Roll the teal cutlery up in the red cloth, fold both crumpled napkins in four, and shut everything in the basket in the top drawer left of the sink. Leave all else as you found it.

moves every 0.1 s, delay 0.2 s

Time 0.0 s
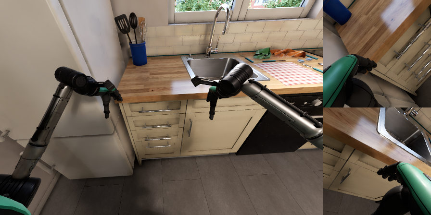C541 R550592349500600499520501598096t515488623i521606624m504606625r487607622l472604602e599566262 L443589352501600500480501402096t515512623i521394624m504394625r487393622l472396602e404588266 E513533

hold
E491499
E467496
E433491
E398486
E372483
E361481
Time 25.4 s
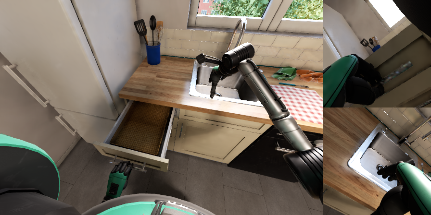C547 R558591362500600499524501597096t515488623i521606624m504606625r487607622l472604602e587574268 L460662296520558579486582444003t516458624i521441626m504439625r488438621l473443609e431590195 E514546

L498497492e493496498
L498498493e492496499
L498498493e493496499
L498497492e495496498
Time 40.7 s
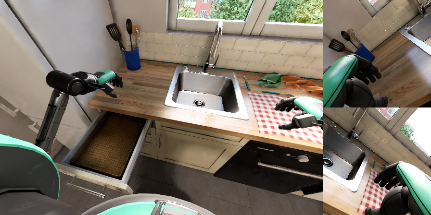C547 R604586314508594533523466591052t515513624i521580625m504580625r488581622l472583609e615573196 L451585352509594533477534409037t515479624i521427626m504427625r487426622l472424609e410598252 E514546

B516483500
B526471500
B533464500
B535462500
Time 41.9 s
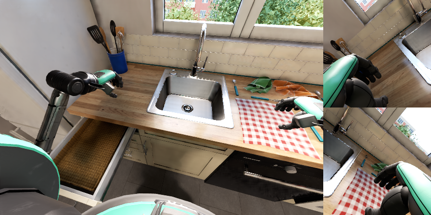C547 R604585314508594533523466591052t515513624i521580625m504580625r488581622l472583609e616573197 L451585352509594533478534409037t515479624i521427626m504427625r487426622l472424609e412598252 E514546

B506466500
B506461500
B506456500
B507451500
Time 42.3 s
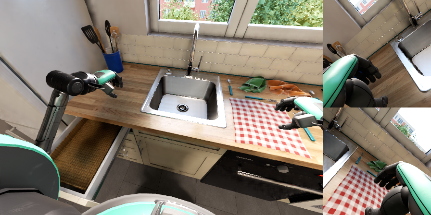C547 R604586314508594533523466591052t515513624i521580625m504580625r488581622l472583609e615573196 L451585352509594533477534409037t515479624i521427626m504427625r487426622l472424609e410598252 E514546

B509446500
B509442500
B509438500
B510436500
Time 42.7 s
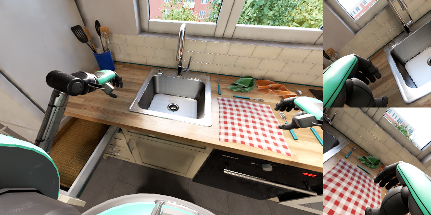C547 R604585314508594533523466591052t515513624i521580625m504580625r488581622l472583609e616573197 L451585352509594533477535409037t515479624i521427626m504427625r487426622l472424609e411598252 E514546

B510435500
B510434500
B510433500
B511433500
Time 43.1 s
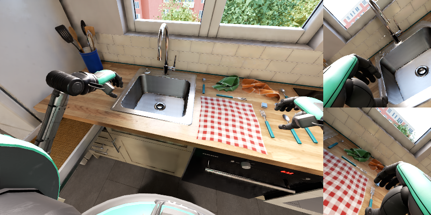C547 R604586314508594533523466591052t515513624i521580625m504580625r488581622l472583609e614573197 L451585352509594533477534409037t515479624i521427626m504427625r487426622l472424609e410598252 E514546

B510435500
B510437500
B509439500
B509442500
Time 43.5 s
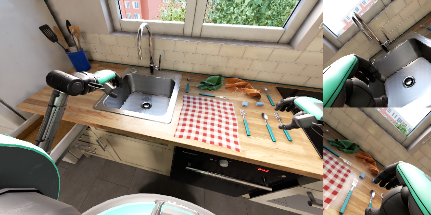C547 R604586314508594533523466591052t515513624i521580625m504580625r488581622l472583609e614573197 L450585352508594533477534409037t515479624i521427626m504427625r487426622l472424609e410598252 E514546

B508446500
B508451500
B507456500
B506461500
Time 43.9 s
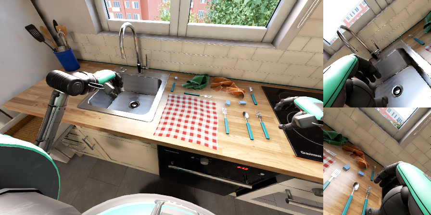C547 R604586314508594533523466591052t515513624i521580625m504580625r488581622l472583609e614573197 L450585352508594533477534409037t515479624i521427626m504427625r487426622l472424609e410598252 E514546

B505467500
B504473500
B503480500
B502487500
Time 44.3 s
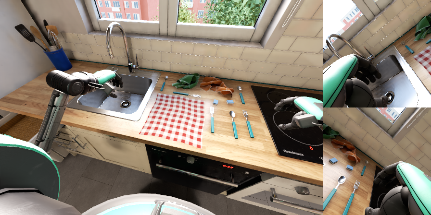C547 R604586314508594533523466591052t515513624i521580625m504580625r488581622l472583609e614573197 L450585352508594533477534409037t515479624i521427626m504427625r487426622l472424609e410598252 E514546

B501494500
hold
hold
hold
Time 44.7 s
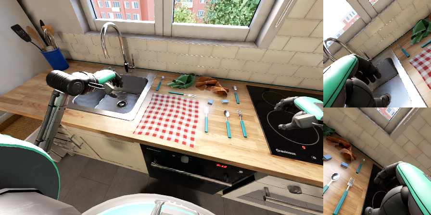C547 R604586314508594533523466591052t515513624i521580625m504580625r488581622l472583609e614573197 L450585352508594533477534409037t515479624i521427626m504427625r487426622l472424609e409598252 E514546

hold
hold
E495498
E477489
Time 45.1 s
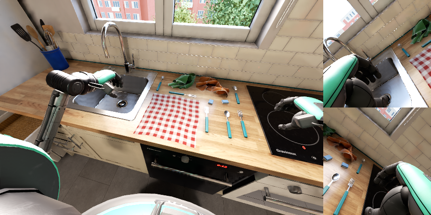C547 R604586314508594533523466591052t515513624i521580625m504580625r488581622l472583609e615573197 L451585352509594533477534409037t515479624i521427626m504427625r487426622l472424609e410598252 E514546

E454478
E440472
E448475
hold
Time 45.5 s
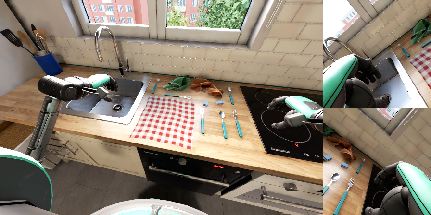C545 R598586321506594534517466593052t515513624i521580625m504580625r488581622l472583609e616573204 L442586348506594534484534408037t515479624i521427626m504427625r487426622l472424609e409598246 E510544

hold
hold
hold
hold
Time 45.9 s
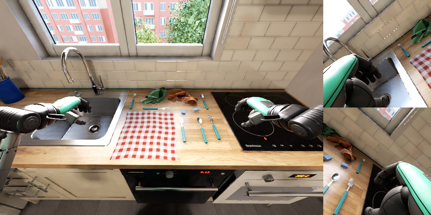C541 R580588335500594534500466594052t515513624i521580625m504580625r488581622l472583609e618575224 L422588335500594534500534406037t515479624i521427626m504427625r487426622l472424609e407600229 E500539

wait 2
B504500500
B512500500
B522500500
B528500500
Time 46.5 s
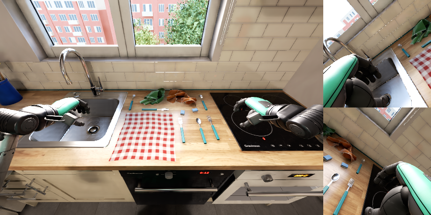C540 R579588336500594534500466594052t515513624i521580625m504580625r488581622l472583609e619576225 L421587335500594535501535406037t515479624i521427626m504427625r487426622l472424609e407600228 E500539

B528500500
B521500500
B511500500
hold
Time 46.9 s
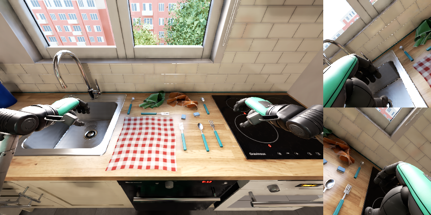C541 R579589335500594534500466594052t515513624i521580625m504580625r488581622l472583609e619575222 L421588334500594534501534406037t515479624i521427626m504427625r487426622l472424609e407600225 E500539

hold
hold
hold
hold
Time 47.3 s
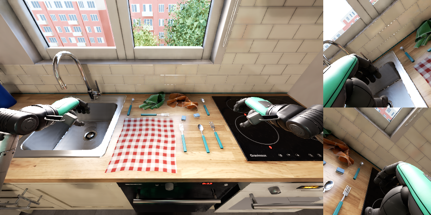C540 R579588336500594534500466594052t515513624i521580625m504580625r488581622l472583609e619576226 L421587335500594535501535406037t515479624i521427626m504427625r487426622l472424609e407601229 E500539

hold
hold
hold
hold
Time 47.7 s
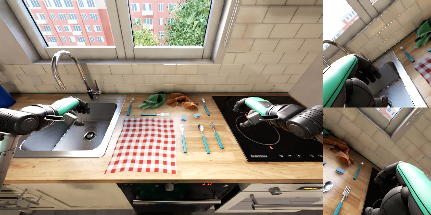C541 R579589336500594534500466594052t515513624i521580625m504580625r488581622l472583609e619575224 L421588334500594534501534406037t515479624i521427626m504427625r487426622l472424609e407600227 E500539

hold
R500503501e498506500 L500503501
R500509501e494518501 L500509501e498507500
R500517500e491531502 L500517500e496515500
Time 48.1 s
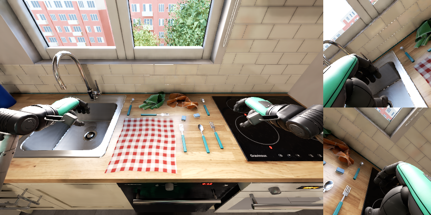C540 R579588336500594534500466594052t515513624i521580625m504580625r488581622l472583609e619575225 L421588334500594534501534406037t515479624i521427626m504427625r487426622l472424609e407600228 E500539

R500524500e489539502 L500524500e496521499
R500529500e489541501 L500529500e498524498
R500528501e490538501 L500528500e499524498
R500525500e492535501 L500526500e499523499
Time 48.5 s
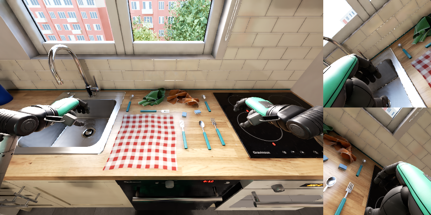C541 R579589334500594534500466594052t515513624i521580625m504580625r488581622l472583609e615579223 L421588333500594534501534406037t515479624i521427626m504427625r487426622l472424609e406598226 E500539

R500522500500500500500e493533502 L500522500e498522501
R500521500e492532502 L500521500e497522502
R500518500e493531504 L500517500e496521503
R500510499e494526505 L500510500e496517505
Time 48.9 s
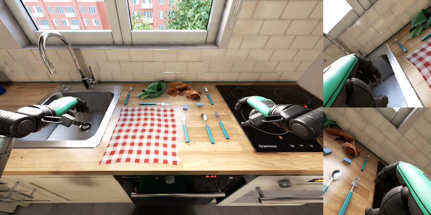C543 R579589332500594534500466594052t515513624i521580625m504580625r488581622l472583609e612583220 L421588330500594534501534406037t515479624i521427626m504427625r487426622l472424609e405597222 E500539

Re496515504 Le497508504
hold
hold
hold
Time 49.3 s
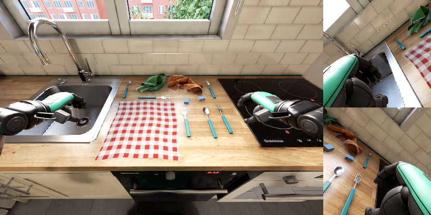C544 R579586329500594534500466594052t515513624i521580625m504580625r488581622l472583609e609586220 L421585328500594535501535406037t515479624i521427626m504427625r487426622l472424609e404597221 E500539

hold
R500501504500502500500t500505500i500495500m500495500r500495500l500494500 L502501503500498500500t500497500i500504500m500503500r500504500l500504500
R499500508500505501500t500511500i500489500m500490500r500489500l500489500 L504501507500495499500t500493499i500505499m500502499
R498500514500510502500t501505500i500498500m500499500r500494500l500494500 L508501513499490498500t500499500i500502500m500502500r500502500l500502500
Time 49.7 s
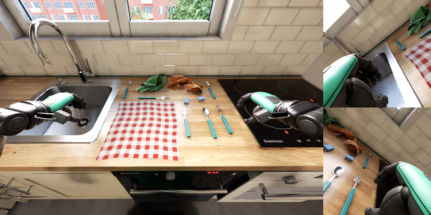C544 R579586329500594534500466594051t515513624i521580625m504580625r488581622l472583609e609586220 L421585328500594535501535406037t515479624i521427626m504427625r487426622l472424609e404597222 E500539

R498501519499513502500t501515498i500493499m500497499r500495500l500496500 L510501519499487498500t500495500i500503500m500502500r500501500l500501500
R498501523499516502500t500501500i500497500m500496500r500497500l500497500 L513501523499484498500t501487497i500507498m500504499
R498500524500517503500t500501500i500496500m500496500 L514501525499483498500t500499500i500502500m500501500
R498499525500517503500i500501501m500499501 L515501525499482497500t499505501i500497501
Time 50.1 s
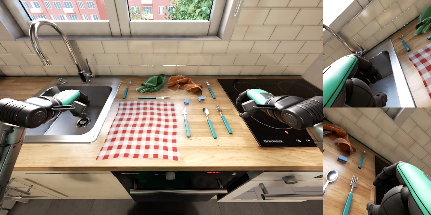C544 R578586335502594533514467593032t515526623i521572625m504574625r488572622l472574609e608588227 L424586334497594533515533407028t515474624i521432625m504431625r487430622l472428609e406598229 E500539

R498499525500517503500t501511498i500495499m500499500 L514501525500482497500i500495501
R498499525499518502500t500500501i500499500 L514501524500482498500t500504501
R497500525499518502500t500505499i500496499m500497499 L515500525500483498500
R497500525500518502500t499495501i500502500m500499500 L515500525499483497500
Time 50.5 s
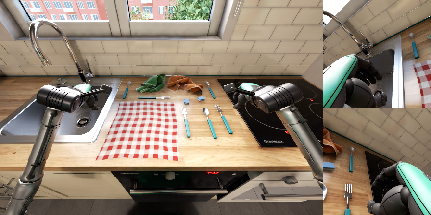C544 R578586345506595531538469587025t516529623i521568625m504571625r488570622l472572609e603590242 L430586344493595531540531414029t515475624i521431625m504431625r487430622l472428609e413600244 E500539

R497500525500517503500 L514501525499482497500
R498500524500517503500 L514501524499482498500
R498500523499517503500 L513501523500483497500
R498502521499517504500t500499500 L512503521500483496500
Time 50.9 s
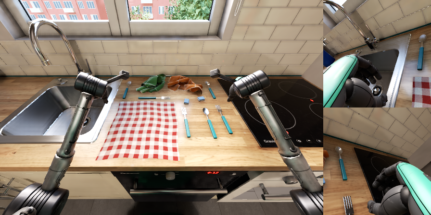C544 R577586356510596528560472575028t515526624i521569625m504569625r488570622l472572609e593591257 L436586354489596527561528426030t515476624i521430625m504431625r487430622l472428609e424598258 E500539

R498503519499517504500 L509504519499483496500
R497505517499517504500 L508505517499483496500
R498505516499518504500 L507505516500483495500
R498505516499517505500 L507505516500483495500
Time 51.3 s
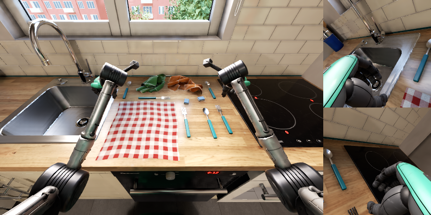C544 R576588364511597523577477559030t515525624i521569625m504569625r488570622l472572609e583589269 L440588363488597523579523443030t515476624i521430625m504431625r487430622l472428609e435594269 E500539

R498505516499517505500e481486522 L506505515499483495500
R498505516499517505500 L506505516499483495500
R499505516499517505500 L506506516500483495500e516479519
R498505516499517505500 L507505516500483495500e511475519
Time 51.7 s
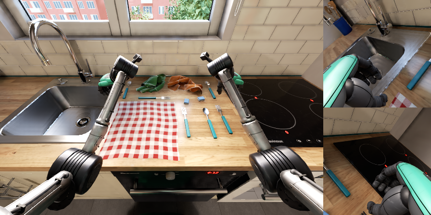C544 R575590370510598519591483538030t515524624i521569625m504569625r488570622l472572609e574584278 L443590369490598520592517463030t515476624i521430625m504431625r487430622l472428609e444588277 E500539

R498505516499517505500 L507506515500483495500e509472520
R498506516499516504500 L506506516499484495500e508469520
R499508517499515504500 L505508517499486496500e508467519
R499512518499512503500 L504512517500489497500e507467517
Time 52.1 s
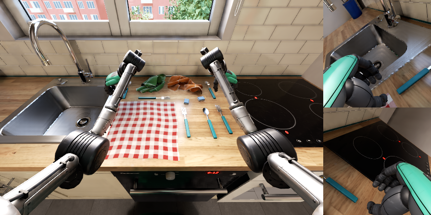C544 R574592377507599515598491515030t515524624i521569625m504569625r488570622l472572609e566577286 L446593375493598517599510487030t515476624i521430625m504431625r487430622l472428609e450578285 E500539

R500514517499508502500 L503515517500492498500e508468513
R500514513500504501500 L501515513500496498500e507474510
R500512509 L500511509e504483506
L500505504
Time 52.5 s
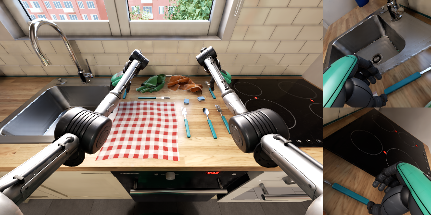C544 R574598383506599512600494501030t515524624i521569625m504569625r488570622l472572609e558565293 L447598382494599515600506501030t515476624i521430625m504431625r487430622l472428609e453564292 E500539

R500503500 L500502501
hold
L500500500
hold
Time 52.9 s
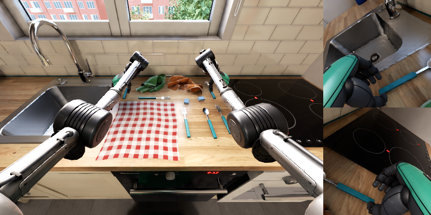C544 R573600385505599512600495500030t515524624i521569625m504569625r488570622l472572609e556562295 L447600384495599516600505501030t515476624i521430625m504431625r487430622l472428609e454560294 E500539

R500501500 L500501500
R501502501 L499502500
R501503502 L499503501
R501504502501500501500 L499505502501499500500e497496501
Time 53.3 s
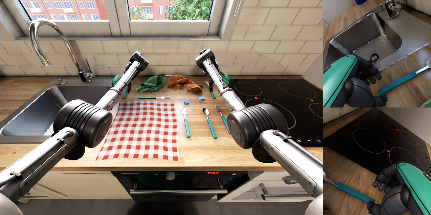C544 R573601385505599512600495500030t515524624i521569625m504569625r488570622l472572609e557562294 L447600384495599516600505501030t515476624i521430625m504431625r487430622l472428609e454560294 E500539

R500505502 L499505502
R501505502 L498505502501500499500
R501505502 L499504502
R501505501501500501500 L499505501
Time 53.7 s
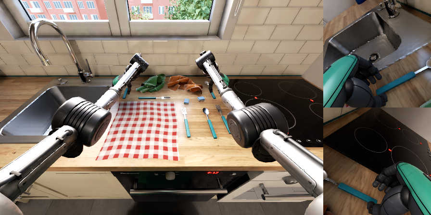C544 R574602386504599513600495500030t515524624i521569625m504569625r488570622l472572609e556561295 L447603385495599516600505502030t515476624i521430625m504431625r487430622l472428609e454558294 E500539

R501505501 L499505501
R501505501 L499505501
R500505501 L499505501
R500505501 L500506500
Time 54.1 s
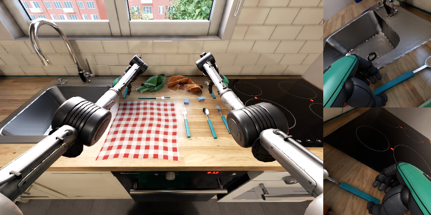C544 R574605387504599514600496500030t515524624i521569625m504569625r488570622l472572609e556561295 L446605386496598517600504502030t515476624i521430625m504431625r487430622l472428609e454558294 E500539

R500506500 L500506500e497498500
R500506500 L500505500501500500500
R500506500 L499506500
R500499500 L500500500
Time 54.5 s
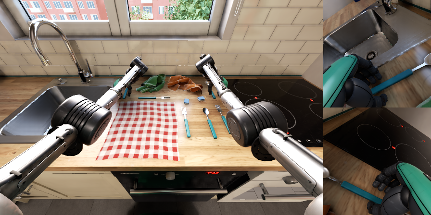C544 R574607387504599514600496500030t515524624i521569625m504569625r488570622l472572609e556561295 L446607386496598517600504501030t515476624i521430625m504431625r487430622l472428609e454557295 E500539

hold
hold
hold
hold
